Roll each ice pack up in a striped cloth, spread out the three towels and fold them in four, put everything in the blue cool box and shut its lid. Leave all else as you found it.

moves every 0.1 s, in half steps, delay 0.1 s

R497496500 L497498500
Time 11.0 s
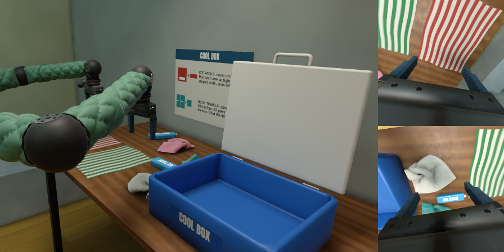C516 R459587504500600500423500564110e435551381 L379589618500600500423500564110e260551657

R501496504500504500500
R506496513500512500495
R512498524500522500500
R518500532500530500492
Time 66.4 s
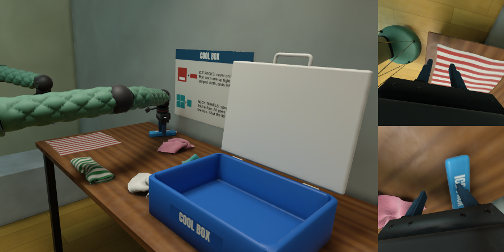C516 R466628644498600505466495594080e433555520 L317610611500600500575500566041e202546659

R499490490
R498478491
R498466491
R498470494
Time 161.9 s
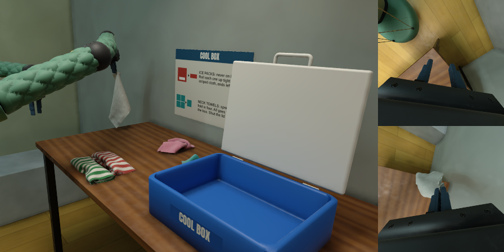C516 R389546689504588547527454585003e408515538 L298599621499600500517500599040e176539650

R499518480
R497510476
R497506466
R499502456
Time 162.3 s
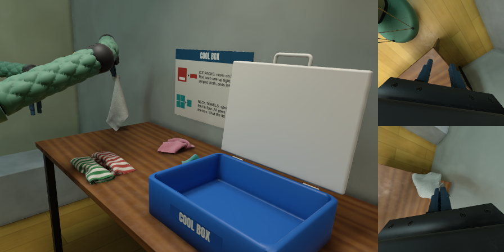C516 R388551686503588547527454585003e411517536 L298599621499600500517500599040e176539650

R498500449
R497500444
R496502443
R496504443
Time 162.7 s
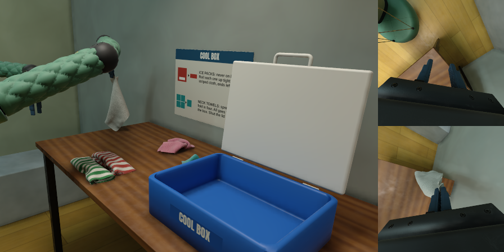C516 R388552676503588547527454585003e418515527 L298598621499600500517500599040e176539650

R497504447e519500473
R497504447
R497502447
R498504446
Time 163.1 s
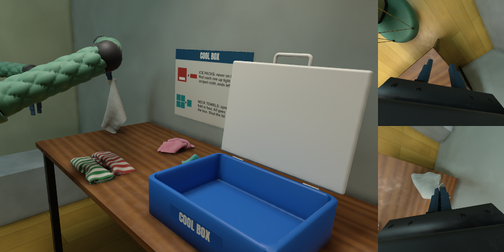C516 R387553665503588547527454585003e423514518 L298599621499600500517500599040e176539650

R497506447
R497508447
R497508447
R497506447
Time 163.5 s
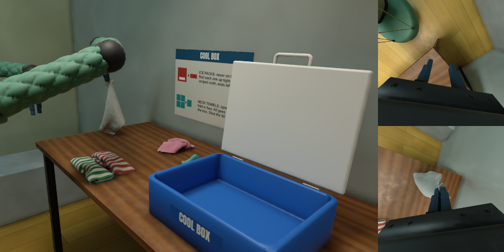C516 R386555655503588547527454585003e428513510 L298599621499600500517500599040e176539650

R497506447
R497508447
R496510450
R496514450e513506475
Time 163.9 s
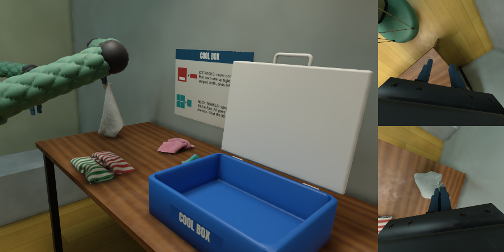C516 R386557644503588547527454585003e433514501 L298599621499600500517500599040e176539650

R498516452
R496516453
R498520452
R498522454
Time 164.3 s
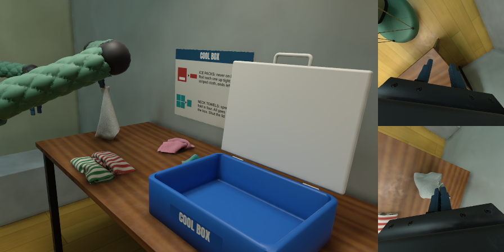C516 R385561634503588547527454585003e436514493 L298599621499600500517500599040e176539650

R498524454
R498526454
R498528454
R497528457
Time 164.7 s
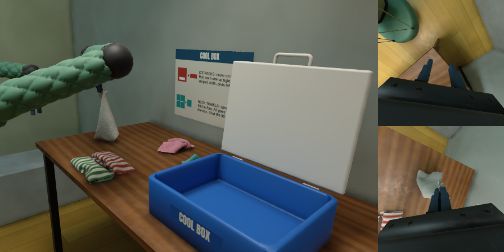C516 R384566625503588547527454585003e440517486 L298599621499600500517500599040e176539650

R498522464
R498516473e505506493
Re501502502
hold
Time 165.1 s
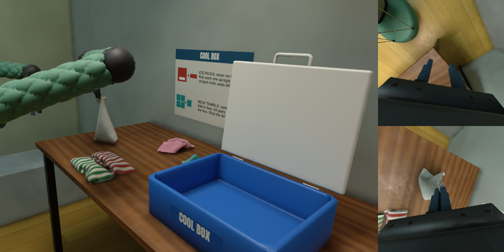C516 R384572618503588547527454585003e442519481 L298599621499600500517500599040e176539650

R500498497
hold
hold
hold
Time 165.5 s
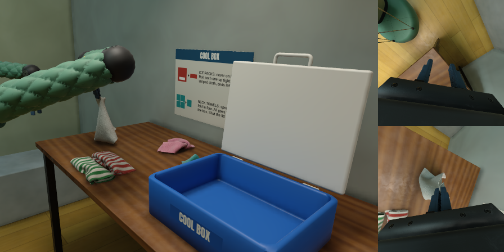C516 R384572618503588547527454585003e442518481 L298599621499600500517500599040e176539650

hold
hold
hold
hold
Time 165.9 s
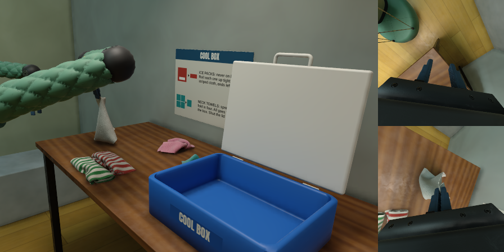C516 R384572618503588547527454585003e442518481 L298599621499600500517500599040e176539650

hold
hold
hold
hold
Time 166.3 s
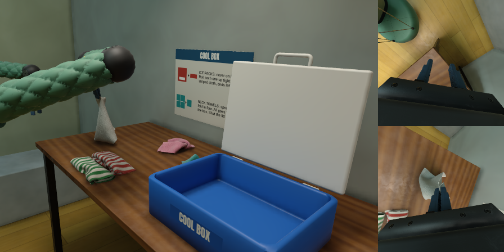C516 R384572618503588547527454585003e442518481 L298599621499600500517500599040e176539650

hold
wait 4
L511498509500508500500
L521496521498516501503
L536496535496524501500
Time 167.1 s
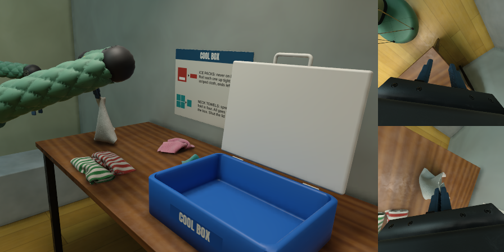C516 R384572618503588547527454585003e442518481 L299599623499600500521500598040e176539650

L545496546494532500503
L549498547494536500500
L548498546496534501500e554496517
L549496545496534501500e558492516
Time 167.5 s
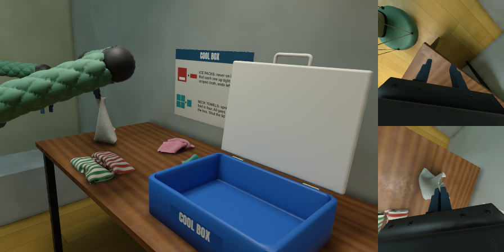C516 R384572618503588547527454585003e442518481 L308599632498600495542505590045e183540653

L549496542496536501504
L548498540496536501500
L550498539496534501500
L548498537496534501500
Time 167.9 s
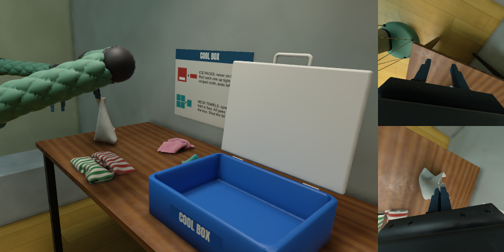C516 R384572618503588547527454585003e442518481 L319599642495600492564509576049e194539656

L547498536494534500503e563500512
L547500533494536500500
L546498532496536501500
L546498529496534501500
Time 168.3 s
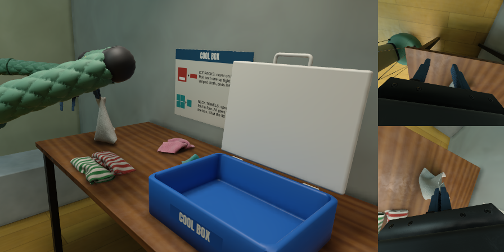C516 R384572618503588547527454585003e442518481 L329599650492599489581513557052e205539658

L546498529496534501504
L546500526494534500500
L547498523492534499500e568506505
L551500519490534498500
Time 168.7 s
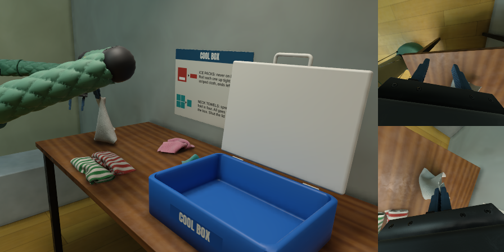C516 R384572618503588547527454585003e442518481 L339600657489598487593515534056e217540660

L557500517489534499500
L563502512489532499500
L569502509487532498500
L572504507487534498500
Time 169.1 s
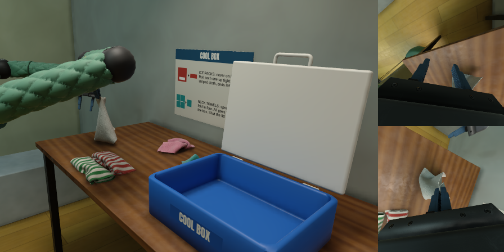C516 R384572618503588547527454585003e442518481 L351600660485597481598516509056e231542660

L572504504487534498503e601520492
L575504498487532498500e604514486
L573504495487532498500
L570504492487532498500
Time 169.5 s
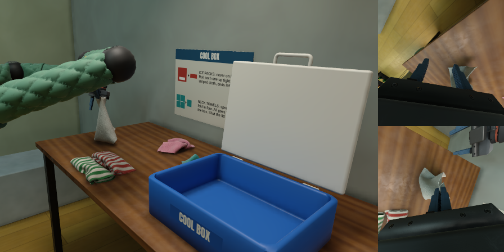C516 R384572618503588547527454585003e442518481 L367602661481595475597515483059e249544659

L566506491487532498500
L560508487487534498500
L555508484487534498500e593526473
L547508481487532498500e581520472
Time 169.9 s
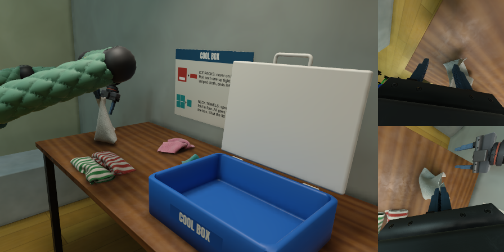C516 R384572618503588547527454585003e442518481 L381604660476593471590511458059e266549655

L537508479489530496500
L529508478492524497500
L523508478494516500500
L521512479494510500500
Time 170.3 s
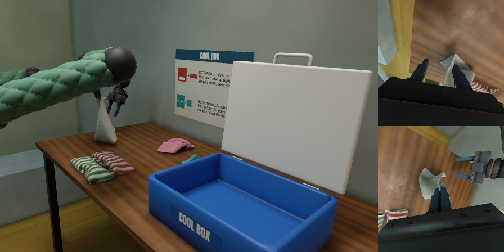C516 R384572618503588547527454585003e442518481 L389606655471591469580505441059e278551651

L520514477494508500500
L517516480496506498500
L516514481496506498500
L514516480494508500500e541516480
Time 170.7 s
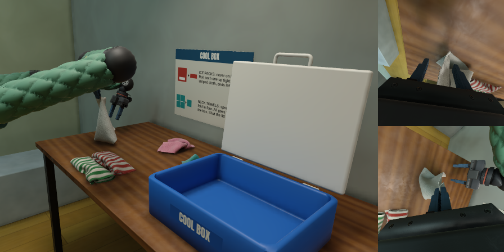C516 R384572618503588547527454585003e442518481 L394610651470590468577503436059e284555649

L511516480494508500500e537516481
L507512483497506500500e532524485
L504508489499504498500e525524489
L502504493e522512489
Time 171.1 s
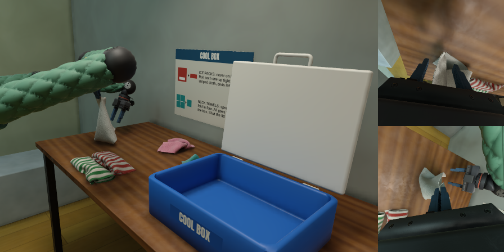C516 R384572618503588547527454585003e442518481 L396613647468589466574501432059e288557647

L497500497e521508490
Le519516491
hold
hold
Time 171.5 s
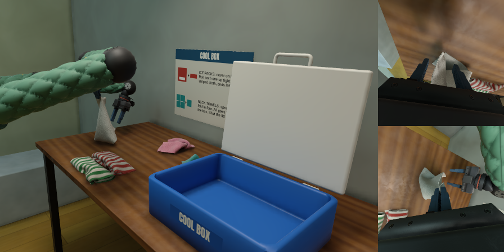C516 R384572618503588547527454585003e442518481 L397614647468589466573500432059e288557647

hold
hold
hold
L494496500
hold
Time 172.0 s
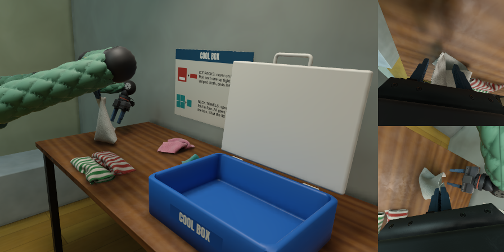C516 R384572618503588547527454585003e442518481 L397614647468589466573500432059e288557647

hold
hold
L496502498
L493508495
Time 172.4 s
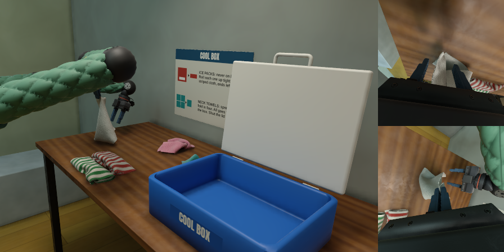C516 R384572618503588547527454585003e442518481 L396614647468589466573500432059e288557647

L491514492
L489518494
L488520492
L488522492498500501500e509520495
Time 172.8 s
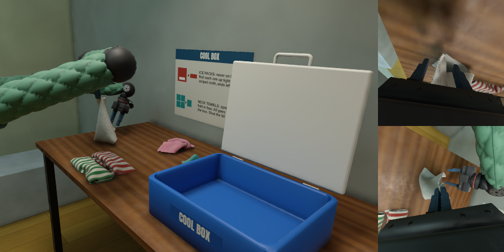C516 R384572618503588547527454585003e442518481 L395618646468589466573500432059e286559648

L489522491e513518494
L489522491500500500497
L489520491
L488518492499500498500
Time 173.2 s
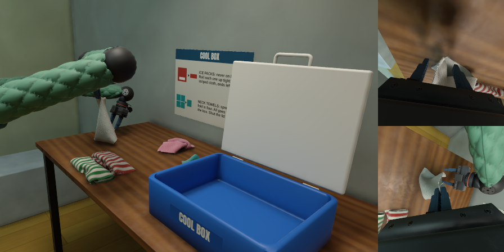C516 R384572618503588547527454585003e442518481 L393623644468588466573501432057e285561648

L491516492
L493510495
L495504497
L496500498
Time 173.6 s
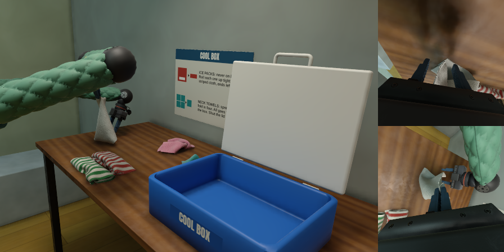C516 R384572618503588547527454585003e442518481 L392626643468588465573500432056e283564649

hold
hold
L497496500500500500460
L497496500500500500460
L497496500500500500460
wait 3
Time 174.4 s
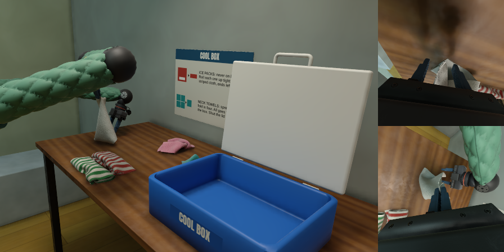C516 R384572618503588547527454585003e442518481 L392626643468588465573500432056e283564649

L497498500500500500460
hold
hold
hold
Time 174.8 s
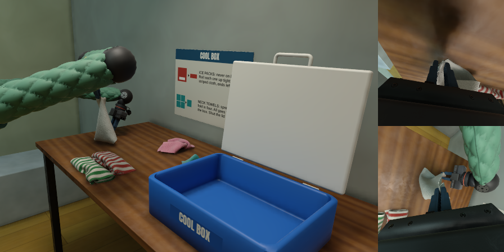C516 R384572618503588547527454585003e442518481 L392626643468588465573500432007e283564649

hold
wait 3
R498494494498506501500 L492492499503496500500
R495492488498514504500 L482486500506492500500
R493488482497522505500 L472478501510486499500
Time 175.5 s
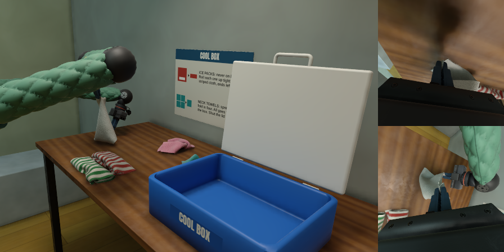C516 R384572617503589546528455585003e442518481 L391626643468588466574501433003e283564649

R493486480497526508500 L466472503513480500500e471480512
R493484477497530508500 L464468502513478500500
R495486476497532508500 L466468500513480500500
R495486476495532510500 L466468500513480500500
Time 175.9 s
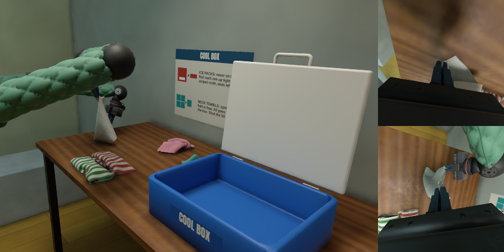C516 R383570613507590544545458579003e441515479 L385621643472591469582506442003e274558653

R496488477495532510500 L465466499514480501500
R496488477495530510500e494490502 L465468499514478501500
R493486477495530510500e494488502 L468466496513478500500
R493486477497532508500e497492503 L466466495510480499500
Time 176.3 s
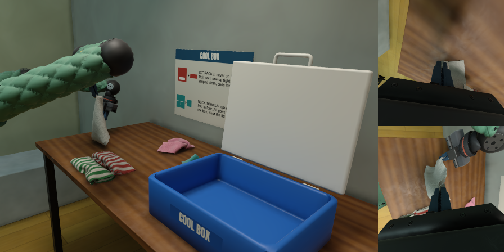C516 R383568609510592539565464567004e440512477 L378615643476594475589511456003e264553656

R495488476497532508500e497494503 L468464493510480499500
R495488476498532510500e497494500 L468464493511478498500
R496486477498532510500 L467462492511478498500
R496488477498530507500 L468460491510478496500e469476503
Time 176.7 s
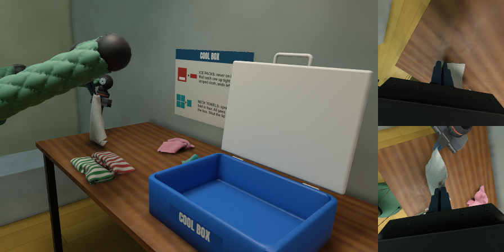C516 R382566604512593535581471551004e439508476 L372608642481596480595513472003e255548658

R495488476497532508500 L468460491510478496500
R495488476497532508500 L468460488510478499500
R495490476497530508500 L468460488510478499500
R496492474498530507500 L471460488510478496500
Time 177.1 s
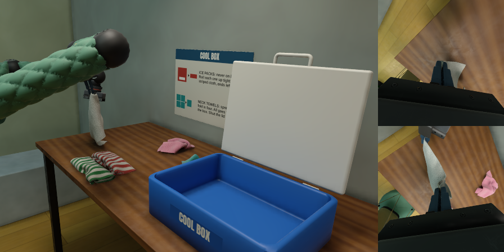C516 R382564599514594530592477531004e438506474 L365601640485598485598513488003e247541658

R496492474498532507500 L473460487509478495500
R496490477499532508500e496492498 L471462485507478496500e475478498
R496490477499532508500 L471460482507478496500
R497492476498532507500 L471460482509478495500
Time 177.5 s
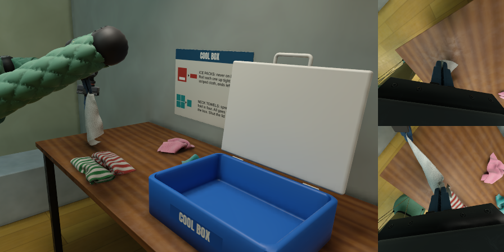C516 R381563594515596526598482510004e437503472 L359593638490599490599510505002e239536658

R497494476498532507500 L471460482509478495500
R496492477498532507500 L474460483507478496500
R495492476498532507500 L476458481506478495500
R496492474498532507500 L476460478506478495500
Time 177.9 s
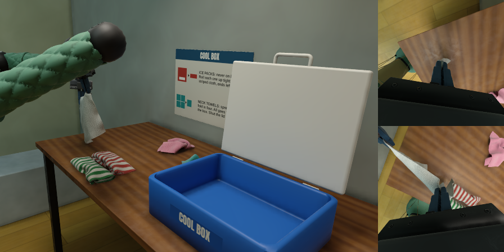C516 R380562590515597521598488487004e437501469 L354585635495600495598506521002e231531658

R496494474499532508500e499494496 L475460477508478493500e479478494
R496494474499532508500 L478460474508478493500e482478494
R495494476498532507500 L479460473506478495500e485480495
R496496477498532507500 L479460473505478493500e485484495
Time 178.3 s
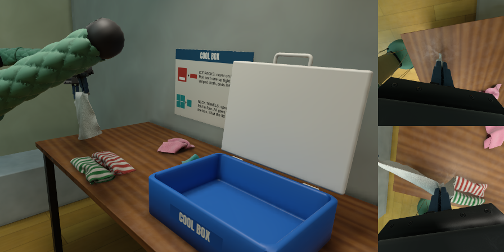C516 R380561585514598517593493464004e436499466 L349577630500600499593500537002e225526657

R496496477498532507500 L481458475505478493500e482482494
R497494476500530506500 L479460473505478493500
R497494476498532504500 L479458470505478490500
R496494474497532505500 L481458469505478490500
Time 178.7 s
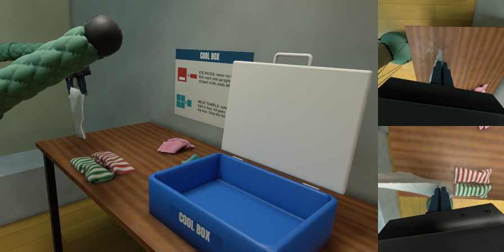C516 R379560580513598513583497444004e435497464 L345569625505600504586494551002e220521655

R495496476498532507500 L482458470505478493500
R497498481500526506500 L486466475503484495500
R500498484500518503500 L491476481502488496500
R501498492498510501500 L495486488
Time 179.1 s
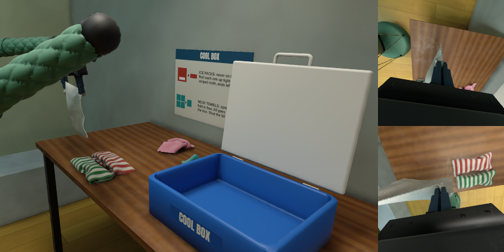C516 R378560575511599509569499427004e435496461 L341561619510599508577487563002e216517653

R499496496500504500500 L498494494502496499500
hold
L499496498500500500500
L499496498
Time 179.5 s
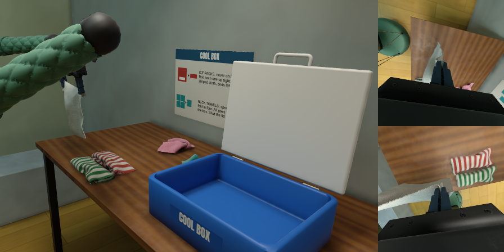C516 R379560575511599509566499425004e435496460 L341560618511599509575486565002e216516653

hold
hold
hold
hold
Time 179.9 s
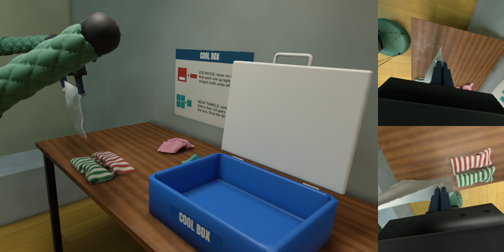C516 R379560575511599509566499425004e435496460 L341560618510599509575486565002e216516653

L500496497e507496499
Le506498500
hold
hold
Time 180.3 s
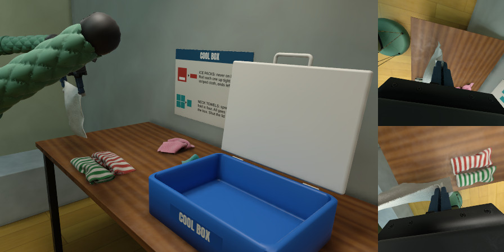C516 R379560575511599509566499425004e435496460 L341560618510599509575486565002e216515652

R499498498
R498502501 L497500500
R498510504497502503500 L498510504
R498520510497502505500e504512526 L499520511498500501500
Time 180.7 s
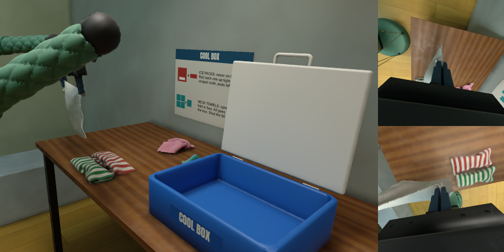C516 R378560575511599509566499425004e435496461 L341560618510599509575486565002e216515652

R500532518494500508500e506518534 L500530518497500503500
R504536523492500509500e508524540 L503534524497498503500
R508536528492500509500e510528542 L508534528497498503500
R514532528494500508500 L514532528497500505500
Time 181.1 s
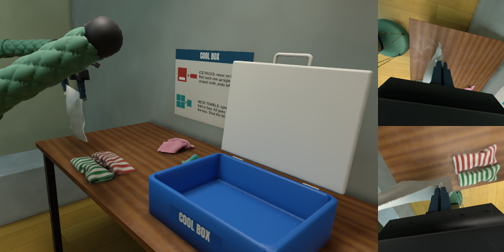C516 R379566579506600504566500425004e436499466 L341566622509599507575489565002e216518654

R521528530 L519526531495500507500
R526522533500502503500 L524522534495500507500
R531520539500502503500 L530520538494500505500
R534520542498500501500 L533520541494500505500e544514505
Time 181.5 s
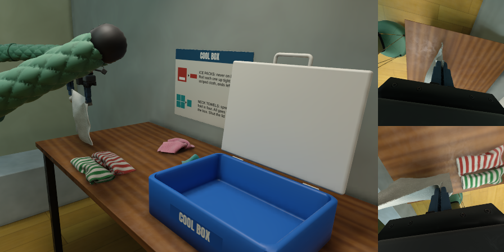C516 R383573586501600501566500425004e437503472 L345573629504600504575494566002e220522655

R533522541498500501500 L534520542495500507500
R533522538e501522538 L531522539495498507500
R533526535498500501500e501522538 L532524533495498507500
R532528533498500501500e501524538 L532526533495500507500
